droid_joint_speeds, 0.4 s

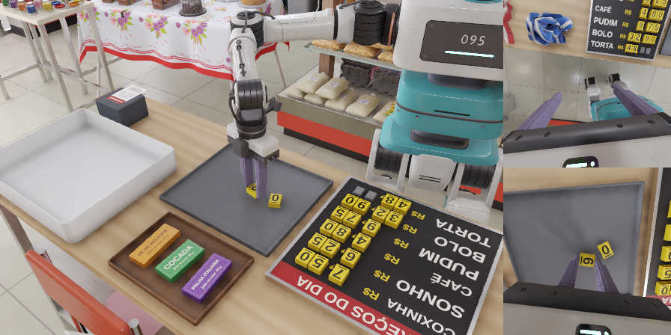R joints 86 73 -91 99 88 -85 -126, 436 -419 891, 0 0 -100, 47 88 0, 35. L joints 130 45 -82 122 -45 103 -95, 266 158 1159, 0 0 -100, 0 -100 0, 128. Torso joints 358. Base. Camera 1171 -112 1573, -73 -31 -61, -36 93 -5

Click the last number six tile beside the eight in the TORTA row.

[0.06, -0.06, 0.10, 0.42, 0.03, -0.16, 1.14, 0.80, 0.00, 0.00, 0.00, 0.00, 0.00, 0.00, 0.00, 0.00, 0.000, 0.000, 0.000, 0.000]
